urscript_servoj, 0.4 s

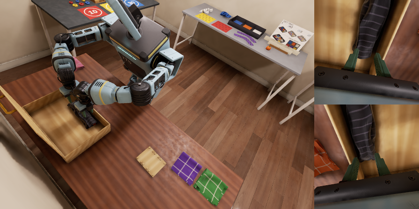R joints 109 21 -85 88 82 -92 -24, 534 -78 105, 0 -1 -100, 100 0 0, 40. L joints 127 18 -110 87 101 -73 -24, 536 68 106, 0 -1 -100, -100 -1 0, 40. Torso joints 402. Base. Camera 834 659 1005, -57 -29 -76, -63 75 19
servoj([1.8978, 0.3698, -1.4832, 1.5314, 1.4296, -1.6094, -0.4185]) # right
rq_move(162) # right
servoj([2.2105, 0.3110, -1.9274, 1.5105, 1.7606, -1.2710, -0.4215]) # left
rq_move(163) # left
set_torso([0.402])
set_base([0.000, 0.000, 0.0000])

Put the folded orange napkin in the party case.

servoj([1.9224, 0.3691, -1.4650, 1.5364, 1.4534, -1.6395, -0.4135]) # right
servoj([2.2444, 0.3155, -1.9167, 1.5209, 1.7904, -1.2968, -0.4232]) # left
